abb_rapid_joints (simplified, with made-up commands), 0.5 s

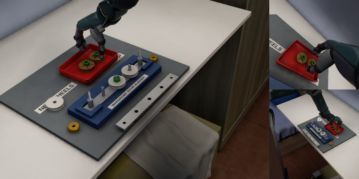R joints 66 82 76 -17 0, 327 -571 61, 2 -3 -100, 40 -92 4, 53, tips 15 13 124, 24 80 125, 7 81 125. Torso joints 937. Base. Camera 600 249 639, -34 -68 -65, -88 47 -3
MoveAbsJ [66.3,82.2,75.7,-17.1,0.2], v10, fine, tool0;
g_MoveTo 52.6;
Set_thumb [14.8,13.1,124.4];
Set_index [24.3,80.3,125.3];
Set_middle [6.9,81.0,125.3];
Set_torso [936.6];
Set_base [0.0,0.0,0.0];

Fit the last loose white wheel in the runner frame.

MoveAbsJ [56.1,79.7,80.3,-19.2,-0.1], v300, fine, tool0;
g_MoveTo 54.0;
Set_thumb [14.9,12.3,124.4];
Set_index [24.3,80.9,125.3];
Set_middle [6.8,81.8,125.3];
